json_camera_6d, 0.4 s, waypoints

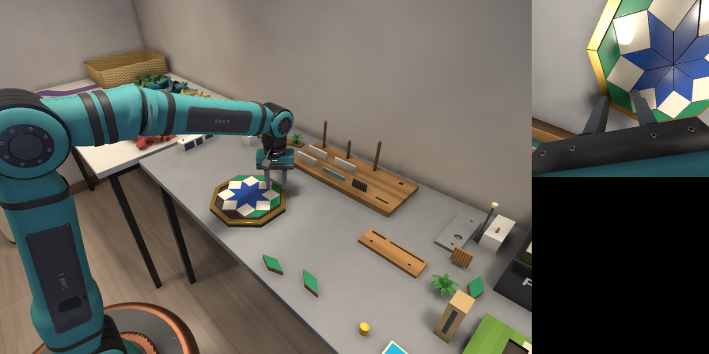R 32 24 974, 4 80 60, -100 0 8, 39. Base. Camera 637, -5 -80 -59
{"arm": {"position": [0.032, 0.024, 0.974], "rotation": [-0.062, 0.598, -0.799, -0.997, -0.002, 0.075], "gripper": 0.039}, "base": [0.000, 0.000, 0.000]}

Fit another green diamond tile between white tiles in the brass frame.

{"arm": {"position": [0.146, 0.055, 0.879], "rotation": [-0.120, 0.679, -0.724, -0.991, -0.041, 0.126], "gripper": 0.039}, "base": [0.000, 0.000, 0.000]}
